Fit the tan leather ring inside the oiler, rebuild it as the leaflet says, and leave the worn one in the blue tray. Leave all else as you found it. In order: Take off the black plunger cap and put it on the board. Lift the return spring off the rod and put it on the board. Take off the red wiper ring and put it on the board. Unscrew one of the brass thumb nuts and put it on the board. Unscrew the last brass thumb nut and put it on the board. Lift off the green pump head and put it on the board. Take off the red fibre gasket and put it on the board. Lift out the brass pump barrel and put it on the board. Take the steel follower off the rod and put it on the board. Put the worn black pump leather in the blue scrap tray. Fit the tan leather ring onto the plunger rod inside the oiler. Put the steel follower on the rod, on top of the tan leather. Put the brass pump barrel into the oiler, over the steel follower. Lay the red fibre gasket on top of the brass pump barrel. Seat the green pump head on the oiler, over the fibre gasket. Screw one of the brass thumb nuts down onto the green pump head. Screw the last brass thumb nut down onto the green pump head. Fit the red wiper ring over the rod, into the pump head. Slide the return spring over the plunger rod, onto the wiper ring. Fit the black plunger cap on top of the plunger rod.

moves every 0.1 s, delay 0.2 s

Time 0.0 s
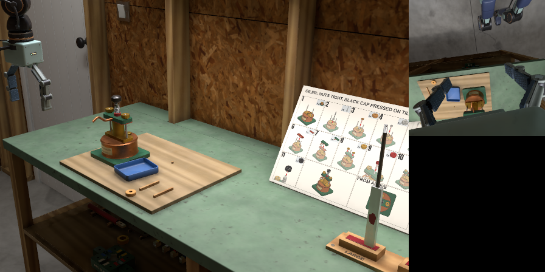C521 R381604584501600500420501560138e307487570

hold
R500497500
R500490500e500491500
R500482500e500482500
R500479500e500478500
R500481500e501480500
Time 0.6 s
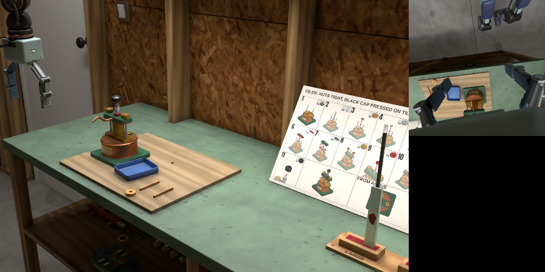C521 R381600584501600500420501560138e307485570

R500486500e502484500
hold
hold
hold
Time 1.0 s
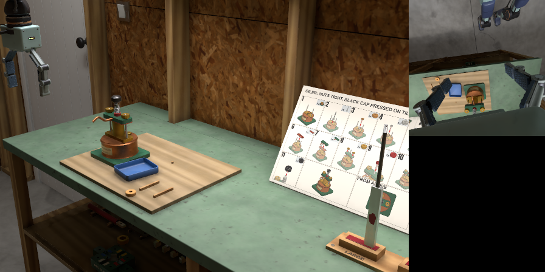C521 R381593584501600500420501560138e307477570

hold
R500499500
hold
B500498500
B501495499
B501491498
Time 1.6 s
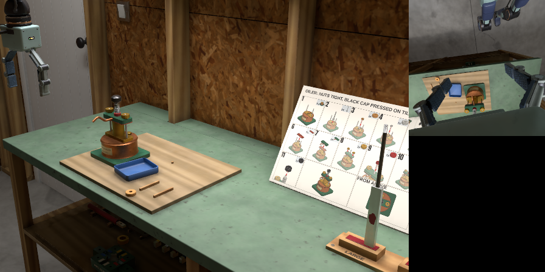C521 R381593584501600500420501560138e307476570

B501488497
B502485497
R500500500 B502481497
B502478496
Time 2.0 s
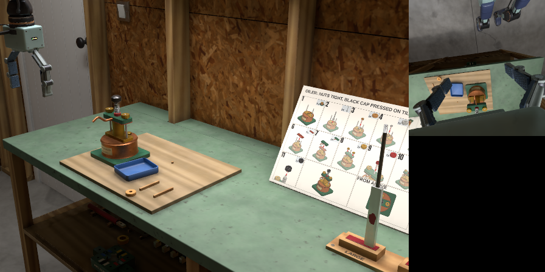C521 R384593582501600500420501560138e310476568

B503475495
B503473495
B503471494
B504468494
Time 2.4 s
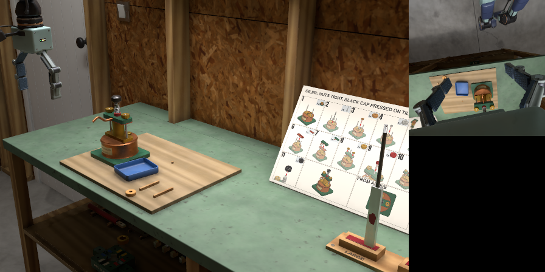C521 R392593576501600500421501561138e318476563

B504467494
B504465493
B504463492
B504462493
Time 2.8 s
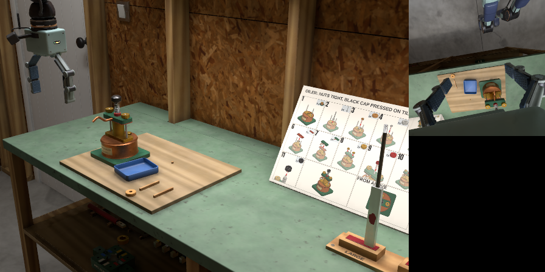C521 R404593567501600500422501562138e330476555

B504461493
B504460492
B504461492
B505462493
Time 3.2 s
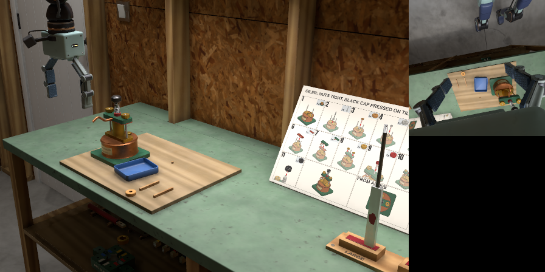C521 R418593555501600500423501564138e344476546

B505461493
B504462492
B504463492
B504465493
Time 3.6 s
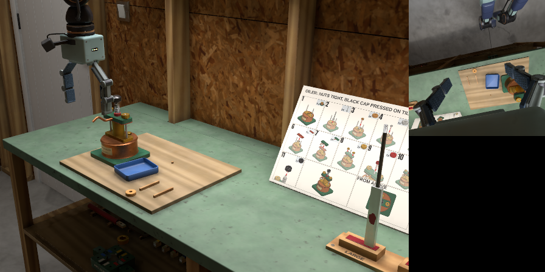C521 R433593544501600500425501566138e359476535

B504466494
B503467494
B503470494
B503472494
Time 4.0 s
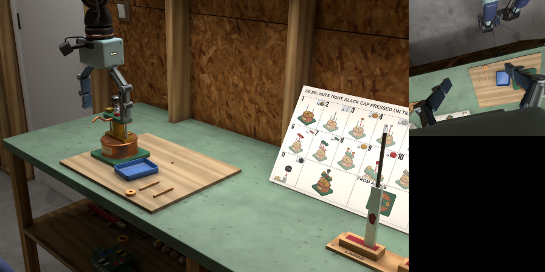C521 R446593532501600500426501568138e372476526

B503475495
B503477496
B502480496
B502484497
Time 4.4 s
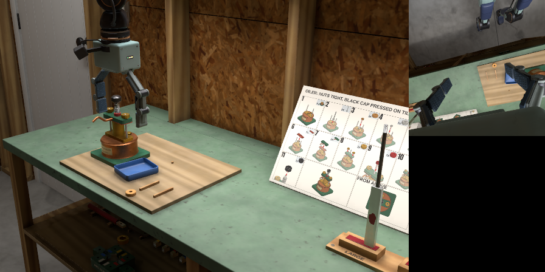C521 R456593523501600500427501569138e382476518

B502487498
B501491498
B500494498
hold
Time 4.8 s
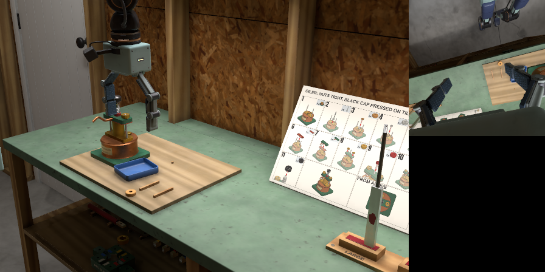C521 R462593518501600500428501569138e388476513

hold
hold
R497499508500496500460
R495497518500492500460
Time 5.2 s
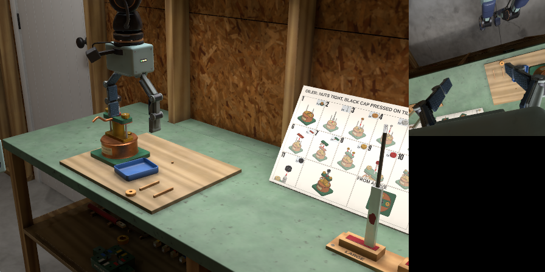C521 R464593516501600500428501570138e389476512

R491497532500487500460
R488498542500482500460
R487498549500479500460
R487498551500478500460
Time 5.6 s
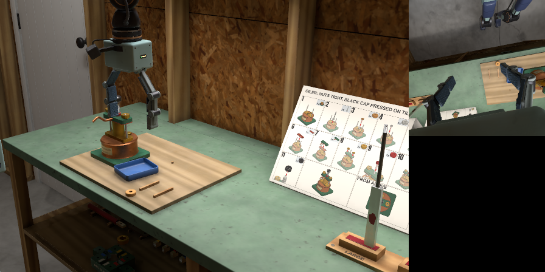C521 R461592524501600500421501561115e387476513

R486499550500479501460
R486499550501478501471
R487500550501478500500
R486500550501479500500
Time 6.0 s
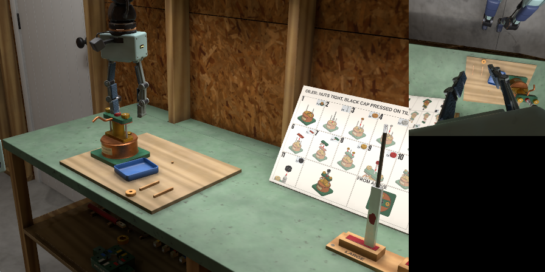C521 R456592545501600499406501533057e386476517

R486500550501479500500
R487500549501479500500
R487500550501479501500
R486500550500479501500
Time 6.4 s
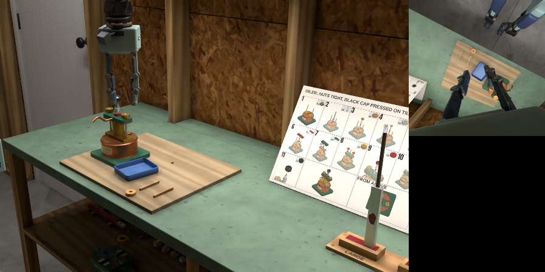C521 R450592567501600500400501501042e388477523

R486500550500479500500
R486500550501478500500
R487500549501479500500
R487501550501479500500
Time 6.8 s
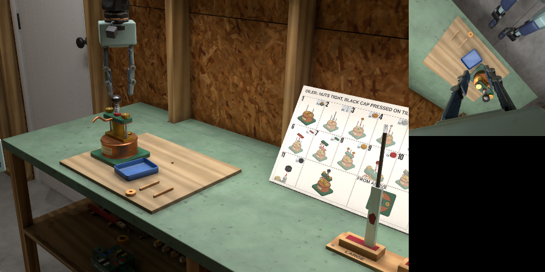C521 R444592589500600499405500469042e394481530

R487502549501479500500
R487501547501480500500
R490501534501486500500
R493502523501491500500
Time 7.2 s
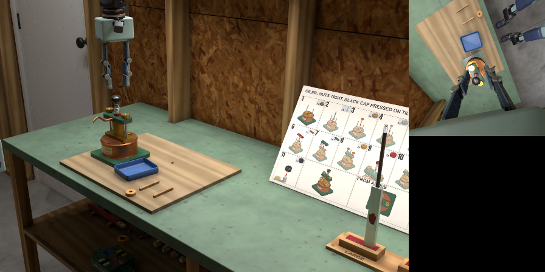C521 R438592611500600499420500440042e400487541

R497502511501495500500
R500501504
hold
hold
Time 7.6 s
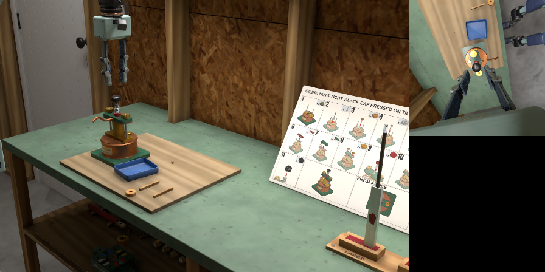C521 R435593622500600499430499429042e402491547

hold
hold
R499504501
R498510502
R498519502
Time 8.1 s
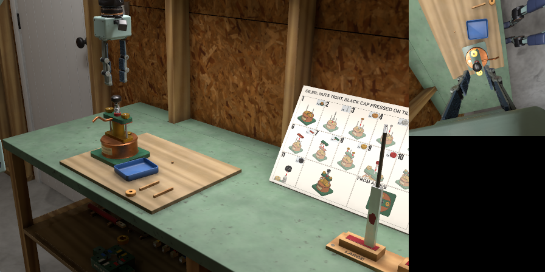C521 R435593622500600500430500428042e402491547

R499525501
R500525500
R500521500
R500514500
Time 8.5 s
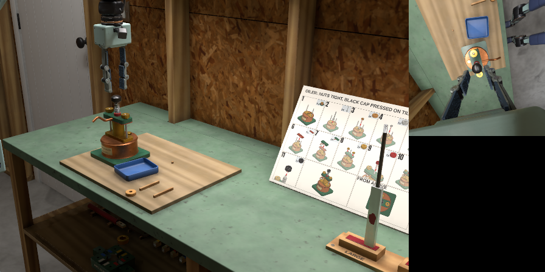C521 R434600623500600500430500428042e404493549

R500509500
hold
R500502500
hold
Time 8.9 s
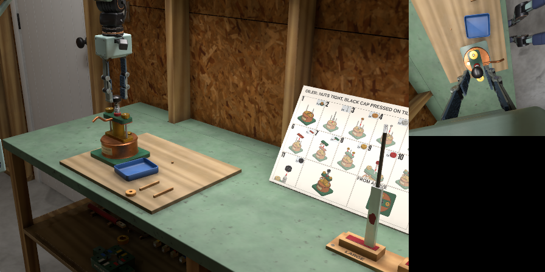C521 R435607623500600500430500428042e405495551

hold
R500499500500500500460
R500499500500500500460
R500500500500500500460
R500500500500500500464
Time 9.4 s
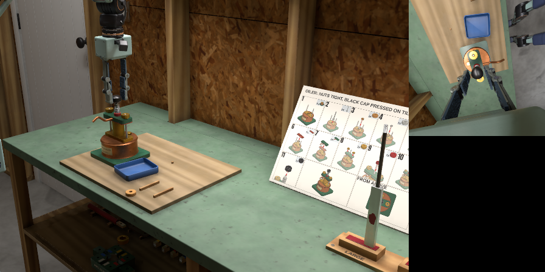C521 R435607623500600500430500428040e405495551

hold
hold
hold
R500495500
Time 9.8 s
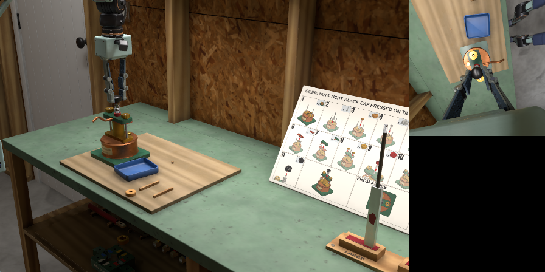C521 R435607623500600500430500428030e405495551

R500489500
R500485500
R500485500
R500483501
R501479500
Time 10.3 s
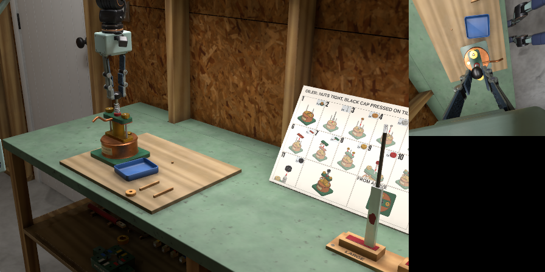C521 R435603623500600500430500428030e404494550

R509482497
R519487494
R532498490
R540510487
